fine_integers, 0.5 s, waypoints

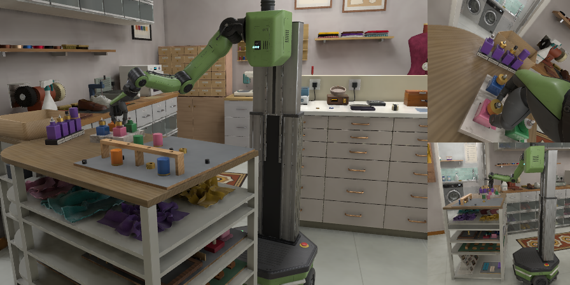R 492 -532 976, 1 0 -100, 5 -100 0, 18, tips 15 24 124, 15 70 125, 7 43 71, -10 40 64. Base. Camera 1714 593 1260, -86 -46 -24, -47 89 -2
49161,-53237,97554,31406,752,110,1772,1507,2417,12418,1548,7040,12526,675,4339,7123,-988,4036,6372,0,0,0

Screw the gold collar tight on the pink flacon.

49169,-53256,97445,31413,746,108,103,28,3635,12347,3032,5842,12447,671,4338,7072,-987,4036,6382,6,0,3
